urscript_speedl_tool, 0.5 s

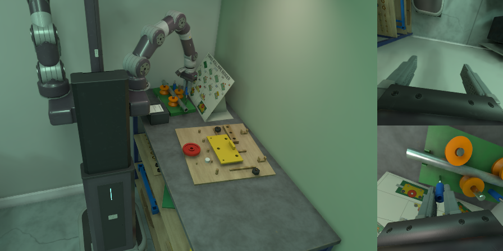R 69 946 1715, -1 100 -1, -79 0 61, 20. L -676 716 1575, 0 100 0, -95 0 -33, 94. Base. Camera 1082, 5 58 81, 100 -8 0

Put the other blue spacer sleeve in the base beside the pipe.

speedl(in_tool([0.000, 0.000, 0.093, 0.00, -0.01, 0.00]), a=5) # right
rq_move(254) # right
speedl(in_tool([0.001, 0.000, 0.000, 0.00, 0.00, 0.00]), a=5) # left
rq_move(0) # left
set_base([0.000, 0.000, 0.000])
